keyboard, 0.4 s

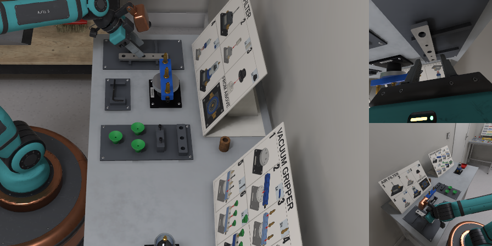R -59 1312 1514, 65 76 4, -6 0 100, 48. Camera 1370, 5 74 67, 100 -7 0

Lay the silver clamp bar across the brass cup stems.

> d11 f22 w1
